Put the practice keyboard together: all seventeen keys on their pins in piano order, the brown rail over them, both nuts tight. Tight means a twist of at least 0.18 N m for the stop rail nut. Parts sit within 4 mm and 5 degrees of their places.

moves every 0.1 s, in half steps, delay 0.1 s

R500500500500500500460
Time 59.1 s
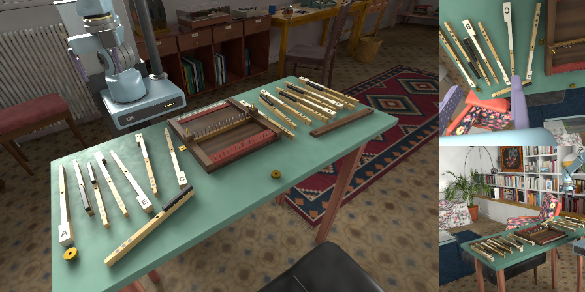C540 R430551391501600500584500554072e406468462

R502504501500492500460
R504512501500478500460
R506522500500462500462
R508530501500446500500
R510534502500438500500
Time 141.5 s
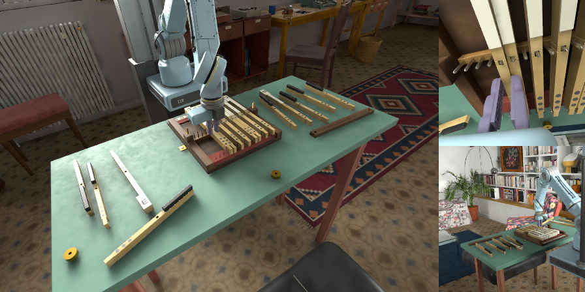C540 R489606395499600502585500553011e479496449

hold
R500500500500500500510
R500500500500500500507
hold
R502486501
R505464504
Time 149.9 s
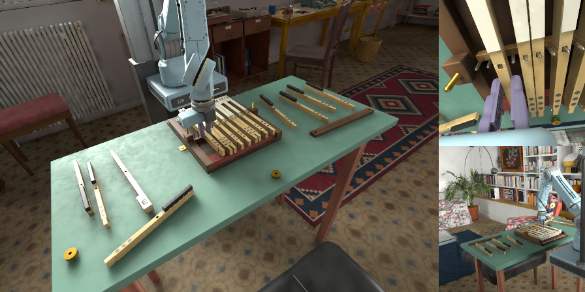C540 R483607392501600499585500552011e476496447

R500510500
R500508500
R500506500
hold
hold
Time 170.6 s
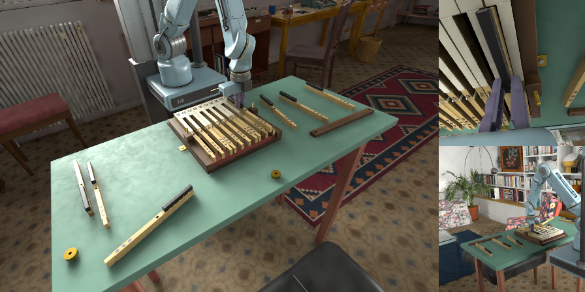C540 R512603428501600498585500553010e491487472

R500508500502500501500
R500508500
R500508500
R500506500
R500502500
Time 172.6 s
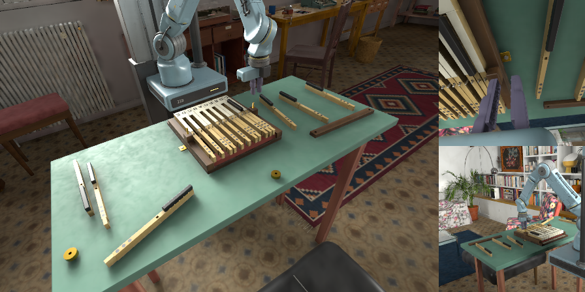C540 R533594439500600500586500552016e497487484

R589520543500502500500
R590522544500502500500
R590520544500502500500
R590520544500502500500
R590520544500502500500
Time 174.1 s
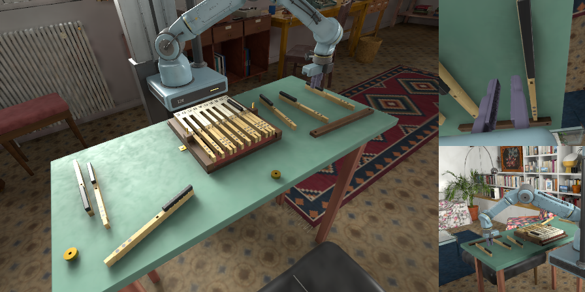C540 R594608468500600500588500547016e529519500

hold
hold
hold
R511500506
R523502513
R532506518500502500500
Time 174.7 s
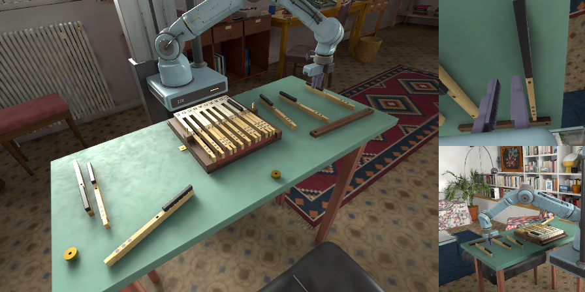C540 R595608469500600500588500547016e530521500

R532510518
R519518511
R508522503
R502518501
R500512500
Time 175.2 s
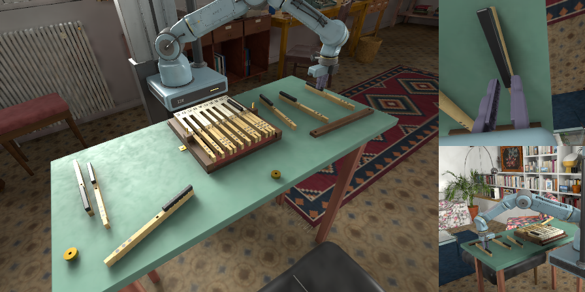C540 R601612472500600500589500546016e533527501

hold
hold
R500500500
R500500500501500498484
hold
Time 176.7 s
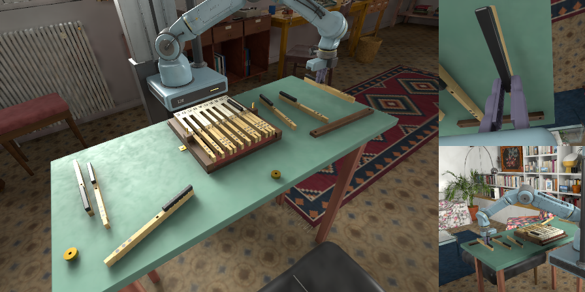C540 R593601468501600500588499547010e527515501

R405478452
R403482450499498502500
R403480452
R403480452498496499500
R403480452
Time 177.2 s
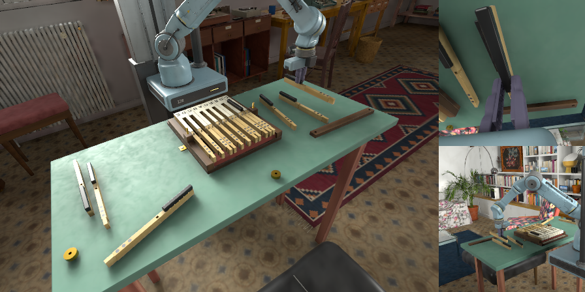C540 R567595455501600499587499549010e513498495

R405482452500498500500
R405482452
R403480452499498502500
R403480452e451466482
R403482452498498499500e449468481
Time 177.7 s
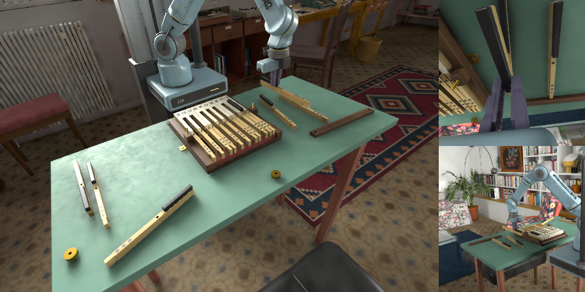C540 R540590442501600499586500550010e498487488

R403484452498496499500e449472477
R403486450e448476474
R405498450500498500500e455484471
R410518454
R425530462498498499500
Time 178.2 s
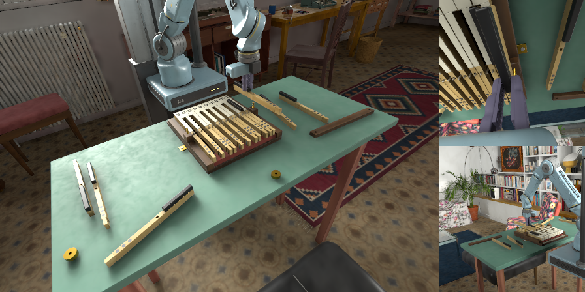C540 R514590429502600498585499552010e486481480

R446536474
R471530487
R488520493
R497510497
R500504500
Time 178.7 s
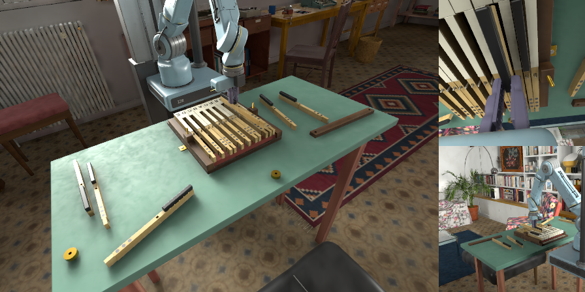C540 R506596425502600498585500553010e485483474

hold
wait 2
R500500500
R501502498
R501506498
R500510500
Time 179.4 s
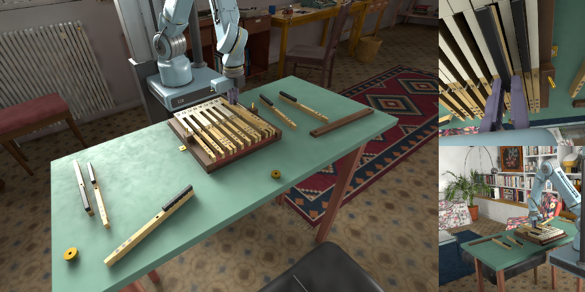C540 R506597424502600498585500553010e486484473

R500510500
R500510500
R500510500
R500510500
R500510500
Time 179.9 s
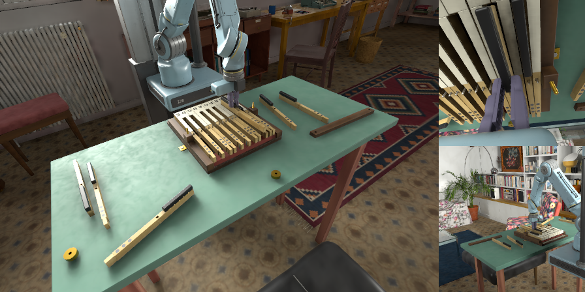C540 R506600424502600498585500553010e487485472

R500510500
R500510500502500501500
R500510500
R500510500502500501500
R500510500501500503500
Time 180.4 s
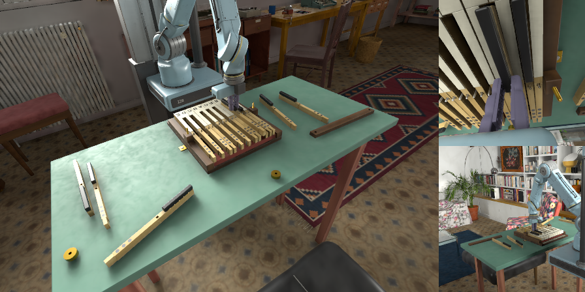C540 R506603424501600499585500553010e488487470

R500510500
R500510500502500501500
R500508500
R501506498
hold
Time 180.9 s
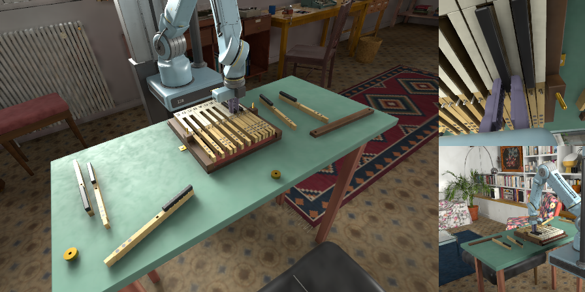C540 R507606424500600500585500553010e489489468

hold
R500502500500500500510
R500502500500500500506
hold
hold
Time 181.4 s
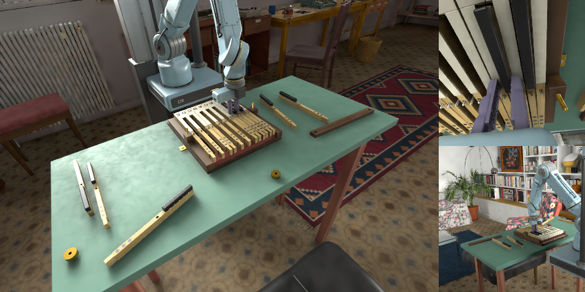C540 R507606424500600500585500553016e489489468

R500498500
R501482503
R507460505
R529446513
R558446523
R583462535
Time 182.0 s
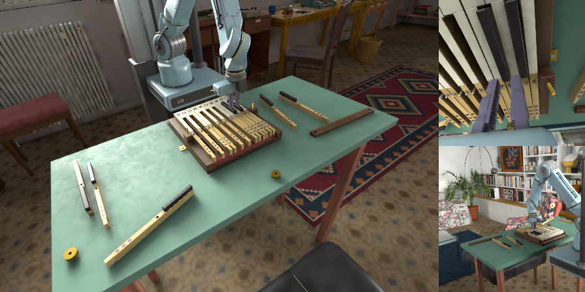C540 R513596427500600500585500553016e488484476

R594484541
R597506542
R596520541500502500500
R594532541
R592538540
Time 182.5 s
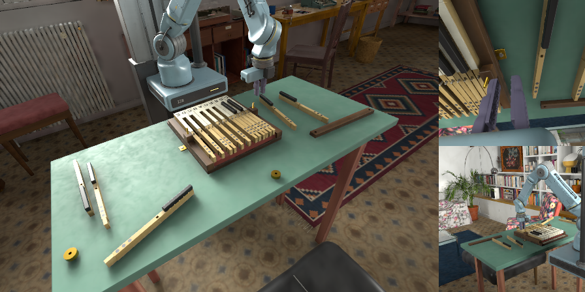C540 R536596437500600500585500552016e501490483

R588540539e562546523
R584538537
R571534532
R553526524
R531514514
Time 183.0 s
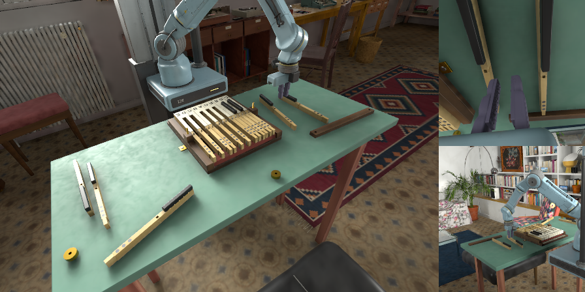C540 R558606447500600500585500552016e515502488

R517508506500500500500
R506504502
hold
hold
hold
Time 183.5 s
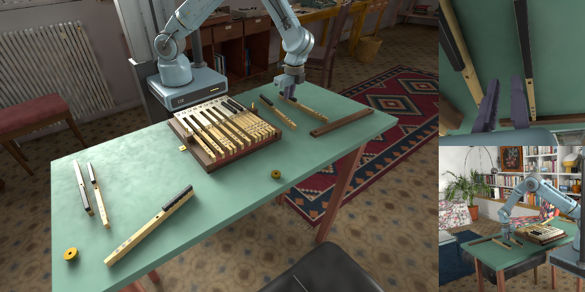C540 R561608448500600500585500552016e516503489

R511500506500502500500
R523500513
R531504520500502500500
R529510519500502500500
R519518511
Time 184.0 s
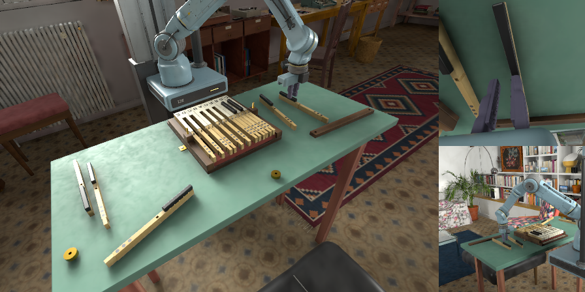C540 R567609452500600500586500551016e519506491

R508524503
R502518501
R499512502
hold
hold
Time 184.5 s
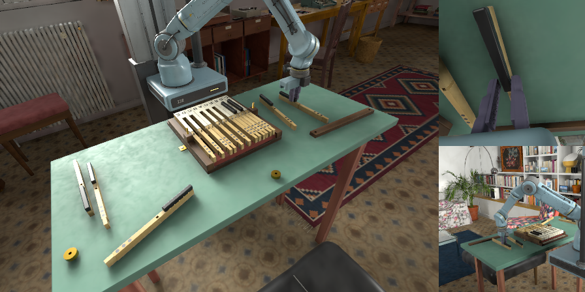C540 R568613453500600500586500551016e521508491

hold
R500500500500500500484
hold
hold
hold
hold
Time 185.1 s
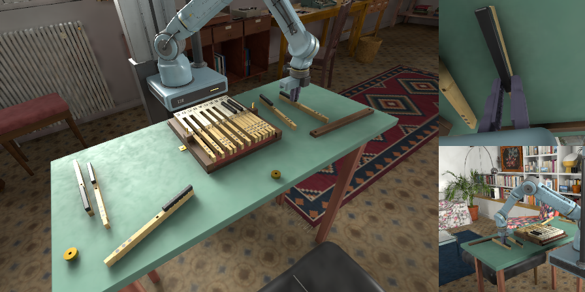C540 R568613453500600500586500551010e521508491

hold
R500488500
R500466500
R489446494
R469436485
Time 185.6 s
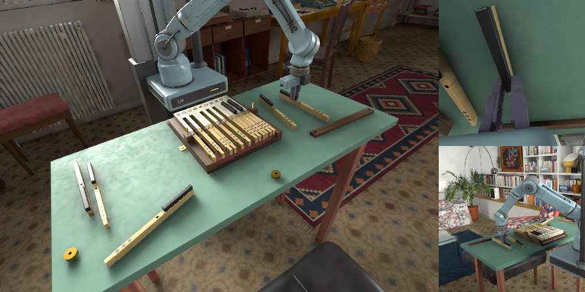C540 R568608453500600500586500551010e518504492

R444440473498500499500
R422454463
R411466459
R408468456
R408468456500498500500
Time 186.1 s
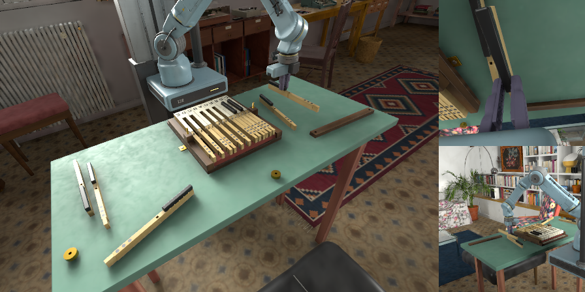C540 R549595444501600499586500551010e504491488

R407468457498498499500
R407470457e447468489
R406476455e450472486
R406488455e453478477
R404502454500498500500e458486470
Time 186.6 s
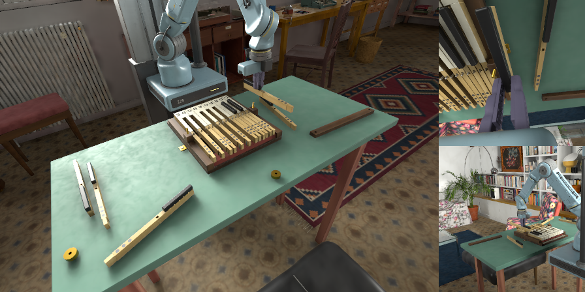C540 R524588432501600499586500552010e489482482

R406514455498498499500
R410524456
R425526466
R445528476
R467524486
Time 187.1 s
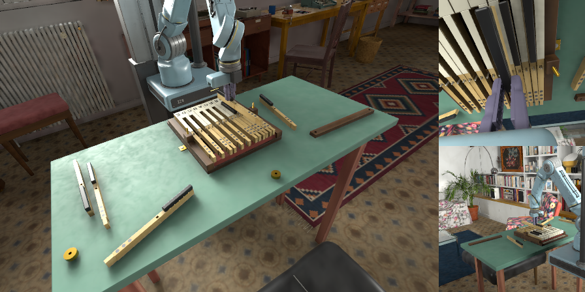C540 R501593421501600498585500552010e482482473

R486516493
R497508497
hold
hold
hold
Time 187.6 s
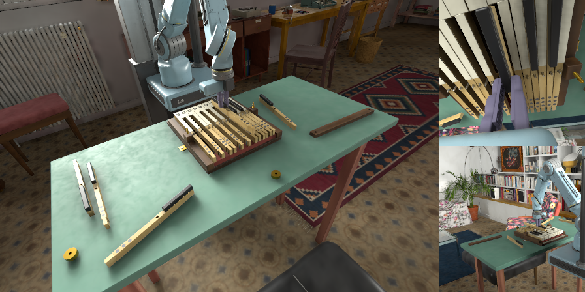C540 R498596419501600498585500552010e482483470

R500500500500498500500
R500504500
R500506500
R500508500
R500510500
R500512500
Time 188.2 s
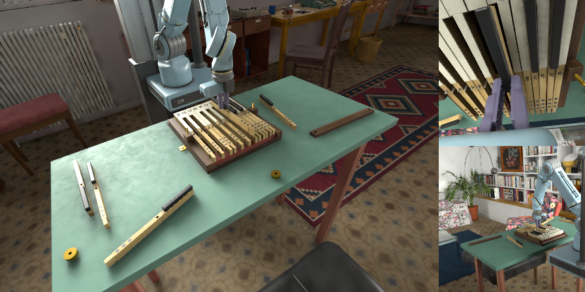C540 R498598419501600498585500553010e482484469

R500510500
R500510500
R500510500
R500510500
R500510500
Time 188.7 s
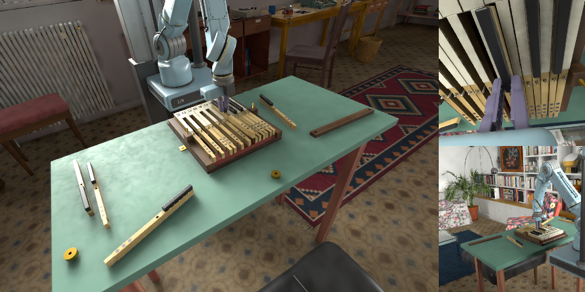C540 R498601419501600498585500553010e483486467

R500510500
R500510500502500501500
R500510500
R501510498502500501500
R501510498
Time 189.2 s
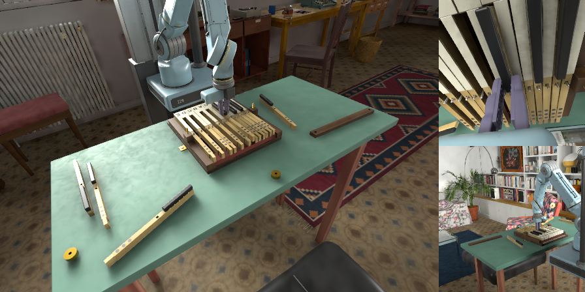C540 R498604419500600499585500553010e484487465

R500508500
R500508500500500500500
hold
hold
R500500500
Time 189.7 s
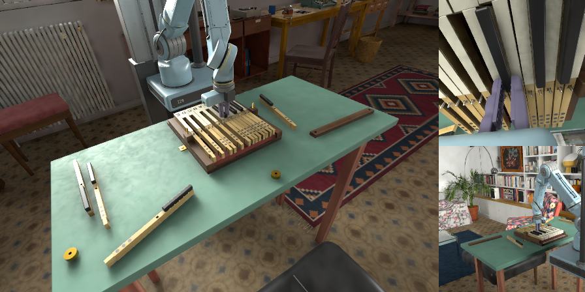C540 R498606419500600500585500553010e485488464

hold
R500500500500500500510
R500500500500500500506
hold
hold
hold
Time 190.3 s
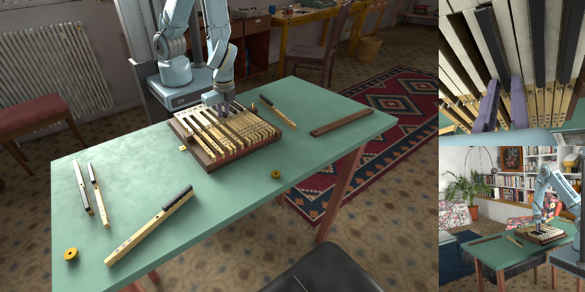C540 R498606419500600500585500553016e485488464

R502486501
R505466504
R525464518500502500500
R555478535500506500500
R578490548500510500500
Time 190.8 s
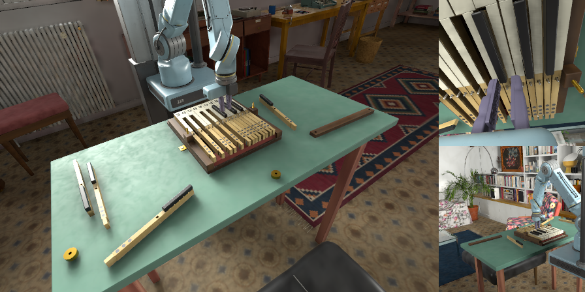C540 R504600423501600499586500551016e486485471

R584498554499512502500
R586504557499512502500
R586506555500510500500e549514546
R583514554501510498500e549520539
R576526549500510500500
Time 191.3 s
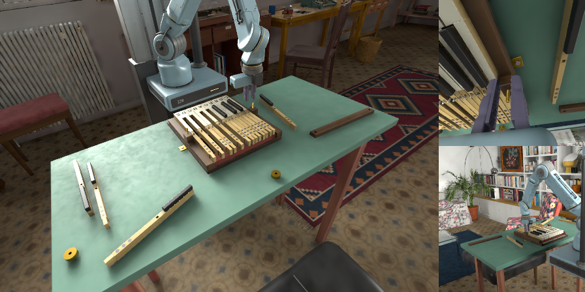C540 R527601438500600499591500542016e499488483

R559532536500508500500
R540532525
R522524515
R512514509500502500500
R505506504
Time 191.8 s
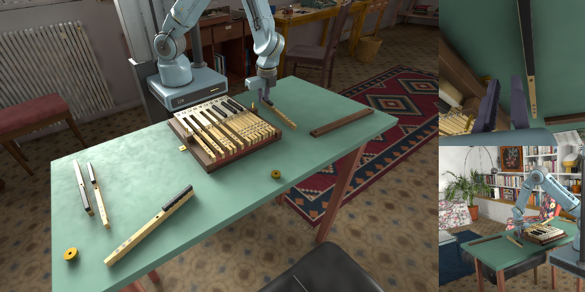C540 R537608444500600499592500538016e507494486

hold
hold
R511500504
R524502511
R531506514500502500500
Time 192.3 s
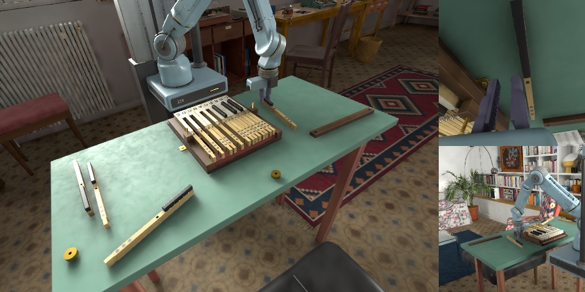C540 R539608445500600499593500538016e508495487

R531510515
R522518510
R509522503
R502518501
R500512500
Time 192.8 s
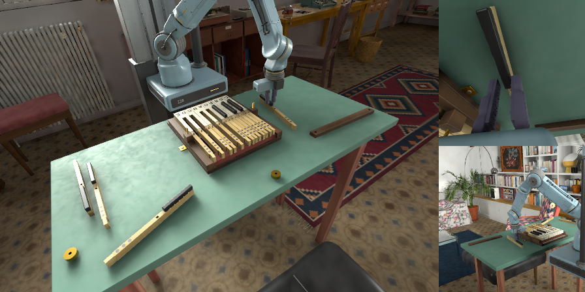C540 R544612448500600500593500537016e512499488

hold
hold
R500500500501500498484
hold
hold
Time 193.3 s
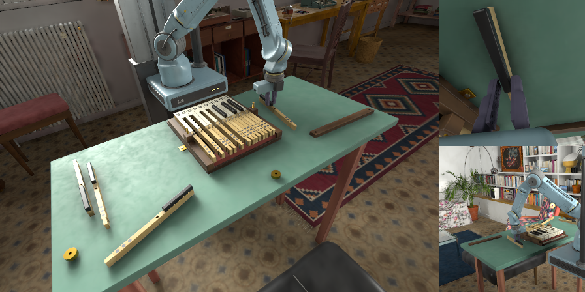C540 R544613447501600500593499537011e512499487

hold
hold
hold
R500496500
R500478500
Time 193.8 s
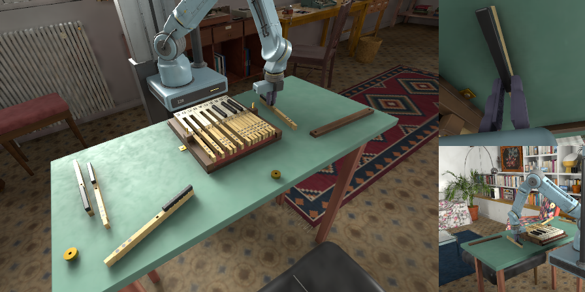C540 R544613448501600500593499537010e512499487

R497456497
R484438490
R471428481500498500500
R450428469500494500500
R432438458499492502500
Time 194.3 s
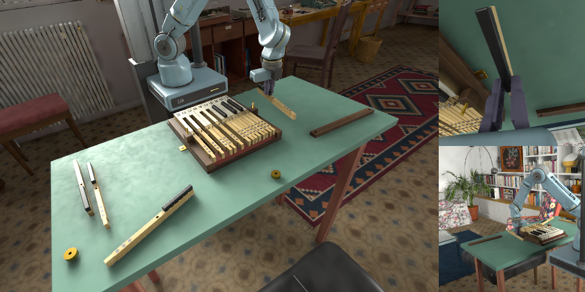C540 R538597444501600500592499539010e501489489

R424448453500492500500
R420456452498492499500
R417474448498492499500e454478481
R413496447498492499500
R411512446498492499500
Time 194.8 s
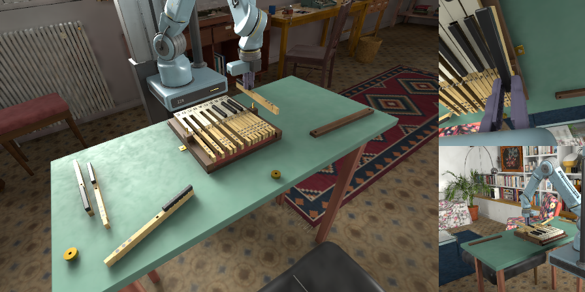C540 R513588429501600499588499547010e487481483

R413518447498492499500
R417520448500492500500
R424522453500492500500
R438522465498494499500
R460522477498496499500
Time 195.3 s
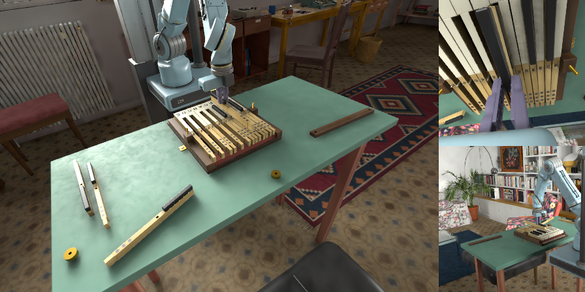C540 R494594417502600498585499552010e480482471

R481518489
R493512495
hold
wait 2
R500500500
R501504498499500502500
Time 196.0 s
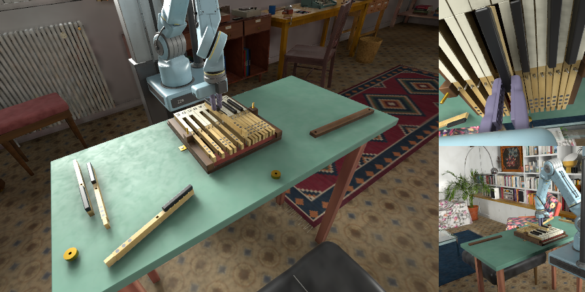C540 R492597416502600498585500553010e479483468

R500508500
R502510501
R500510500
R500510500
R500510500
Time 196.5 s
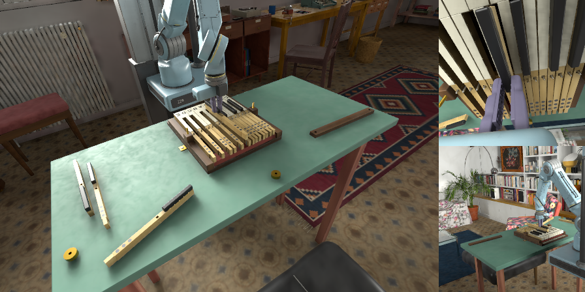C540 R492599416501600498585500553010e480485466

R500510500
R500510500
R500510500
R500510500
R500510500
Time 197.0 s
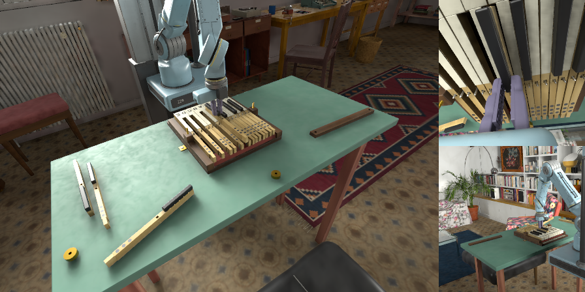C540 R492602416501600498585500553010e481486465

R500510500502500501500
R500510500
R501510498502500501500
R500508500502500501500
R500508500
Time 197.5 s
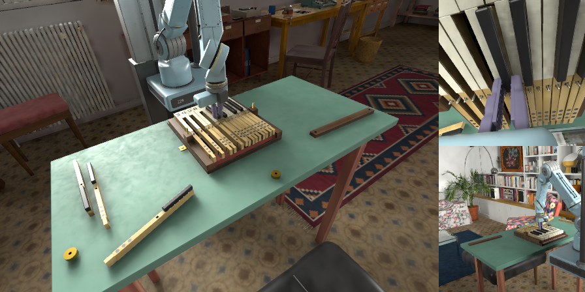C540 R492605416500600500585500553010e482488462

R500506500
R500504500
hold
hold
R500502500502500501510
R500502500502500501506
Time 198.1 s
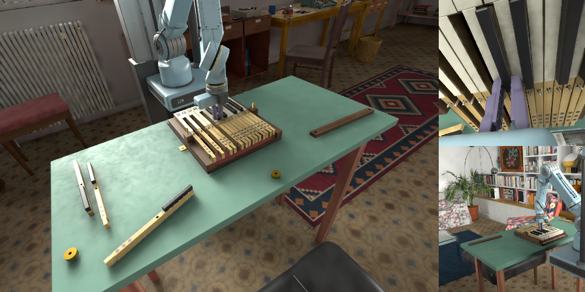C540 R492606416500600500585500553012e483489462

hold
R500500500
R500494500
R500476500
R491460495500500500518
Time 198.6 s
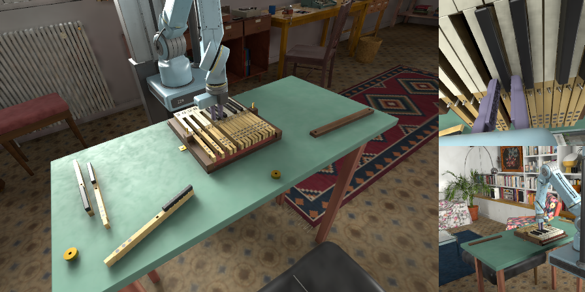C540 R492604416500600500585500553016e482488463

R462468476
R431484456e470496478
R416496446
R414502445500498500500
R411504442
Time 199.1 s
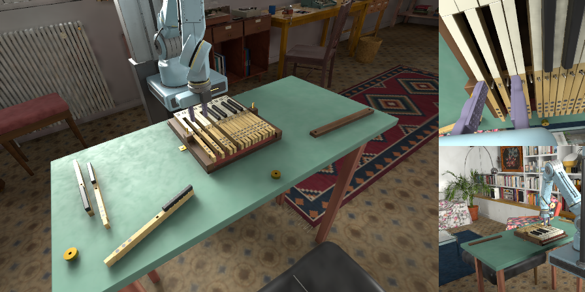C540 R475599404500600500584500554034e473487457

R411504442
R410504444
R410506444
R410510444
R410514444498498499500
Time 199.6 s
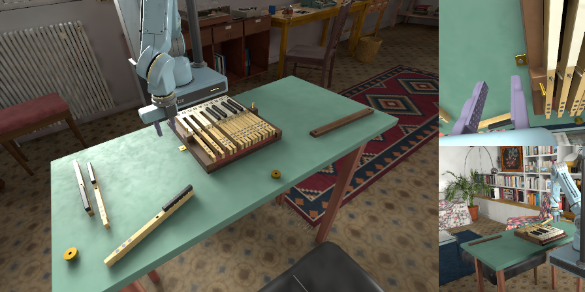C540 R448601387500600500584500554034e460492445

R411516442
R411516442
R412514444e456540458
R412514444
R416514446500498500500
